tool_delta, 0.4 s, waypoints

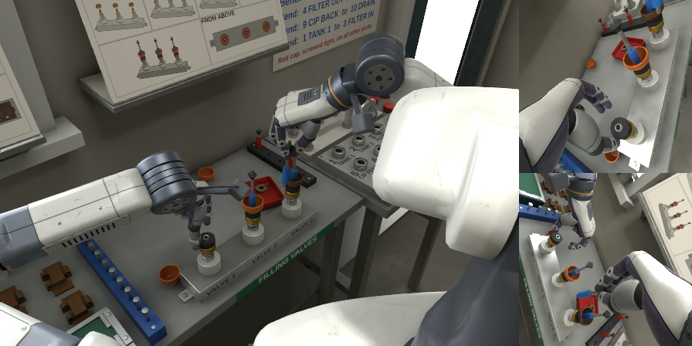R 56 431 627, -7 97 24, -99 -11 12, 0, tips 15 41 124, 24 51 125, 6 53 125, -10 42 60, -21 40 54. L -112 565 561, 0 100 0, -4 0 -100, 46, tips 12 -11 124, 24 -73 125, 6 -73 126, -10 -40 66, -21 -39 59. Base. Camera 1484, 0 61 79, 100 0 0

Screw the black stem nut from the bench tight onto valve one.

R499499500t501504499i499498499m500498499r500500499l500500500 L515481500500500500489t500488499i500500500m500500499r500500499l500500500 B500500500
